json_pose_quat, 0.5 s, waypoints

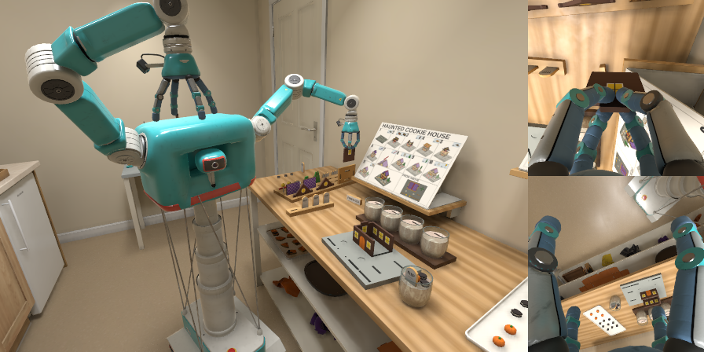R 372 -195 531, 0 0 -100, 0 100 0, 126, tips 0 -73 123, 72 0 123, 0 72 123, -72 0 123. L 241 697 258, 0 1 -100, -52 86 0, 8, tips 0 10 124, 11 0 123, 0 -12 124, -13 0 124. Base. Camera 992 -479 598, -73 60 -33, 65 76 -5
{"right": {"position": [0.372, -0.195, 0.531], "rotation": [0.000, 0.000, 1.000, -0.001], "gripper": 0.126, "thumb": [0.000, -0.073, 0.123], "index": [0.072, 0.000, 0.123], "middle": [0.000, 0.072, 0.123], "ring": [-0.072, 0.000, 0.123]}, "left": {"position": [0.241, 0.697, 0.258], "rotation": [0.001, -0.269, 0.963, 0.002], "gripper": 0.008, "thumb": [0.000, 0.010, 0.124], "index": [0.011, 0.000, 0.123], "middle": [0.000, -0.012, 0.124], "ring": [-0.013, 0.000, 0.124]}, "base": [0.000, 0.000, 0.000]}

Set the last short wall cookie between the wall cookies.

{"right": {"rotation": [0.000, 0.000, 1.000, 0.000]}, "left": {"position": [0.377, 0.563, 0.259], "rotation": [0.005, -0.241, 0.971, -0.002], "gripper": 0.000, "thumb": [0.000, 0.003, 0.121], "index": [0.006, 0.000, 0.120], "middle": [-0.001, -0.003, 0.119], "ring": [-0.004, 0.000, 0.120]}}
